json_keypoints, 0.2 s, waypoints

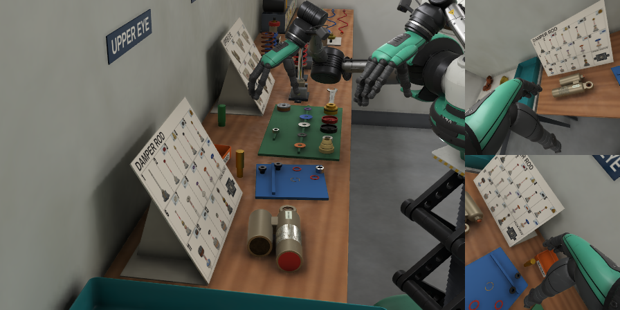R 535 -218 253, 0 0 -100, 100 0 0, 96, tips 15 -12 123, 21 106 124, 4 106 125, -13 107 122, -28 104 102. L 455 163 355, 0 1 -100, -100 0 0, 96, tips 15 12 123, 21 -106 124, 4 -106 125, -13 -107 122, -28 -104 102. Base. Camera 1173 1245 767, -30 -86 -40, -94 33 0
{"right": {"points": [535.2, -218.5, 373.2, 476.6, -218.3, 253.5, 592.6, -218.4, 253.0], "thumb": [14.9, -12.0, 123.1], "index": [21.1, 105.6, 124.2], "middle": [3.9, 106.3, 125.3], "ring": [-12.6, 106.7, 121.6], "little": [-28.1, 104.4, 102.2]}, "left": {"points": [454.3, 161.9, 474.8, 396.8, 162.6, 354.6, 512.8, 162.6, 355.0], "thumb": [15.1, 12.0, 123.1], "index": [21.1, -105.7, 124.2], "middle": [4.0, -106.2, 125.3], "ring": [-12.5, -106.9, 121.6], "little": [-28.1, -104.4, 102.2]}, "base": [0.0, 0.0, 0.000]}

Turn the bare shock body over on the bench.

{"right": {"points": [533.4, -217.5, 374.7, 475.0, -217.4, 254.9, 591.0, -217.4, 254.5]}, "left": {"points": [452.1, 163.0, 475.9, 394.8, 163.7, 355.6, 510.8, 163.7, 356.2]}, "base": [11.1, -5.8, -0.001]}
